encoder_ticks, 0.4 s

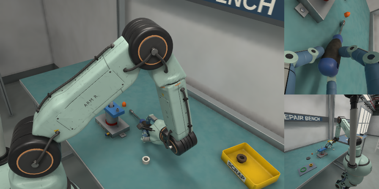R joints 25 37 122 76 66 -105, 411 31 916, 26 83 -50, 90 -2 44, 31, tips 0 -23 146, 19 11 146, -22 12 146. Torso joints 278. Base. Camera -145 -513 1591, 57 61 -55, 74 -67 3
2333,2468,3432,2916,2800,853,31,0,-23,146,19,11,146,-22,12,146,278,0,0,2048

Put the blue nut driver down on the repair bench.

2336,2512,3420,2927,2791,819,16,0,-20,145,18,10,145,-18,11,145,278,0,0,2048
